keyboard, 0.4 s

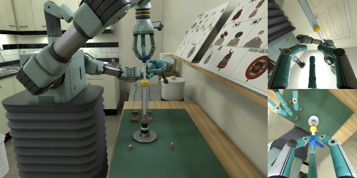R 43 71 762, 3 100 5, 0 5 -100, 12, tips 0 -12 147, 13 8 147, -12 7 146. L 74 154 882, -55 0 -83, 83 0 -55, 35, tips 0 25 147, 22 -13 146, -22 -13 147. Base. Camera 1324, 0 27 96, 100 2 0

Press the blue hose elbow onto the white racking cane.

R> f10 x12 L> x1
